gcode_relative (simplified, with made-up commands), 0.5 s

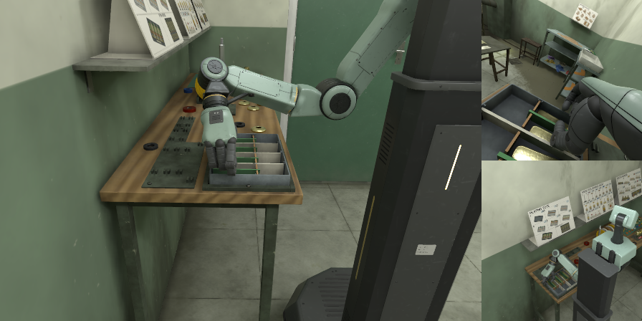R -96 489 34, -7 -18 -98, -100 2 7, 14, tips 23 32 129, 23 79 130, 8 52 88, -14 48 78. Base. Camera -821 479 407, 90 -1 -43, 0 -100 2

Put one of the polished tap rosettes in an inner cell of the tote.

G91 G1 X0.0 Y0.1 Z6.3 A0.0 B0.0 C0.0 S13.2
M100 (thumb) -0.2 1.2 0.6
M100 (middle) 0.0 0.8 1.0
M100 (ring) 0.0 -0.2 1.1
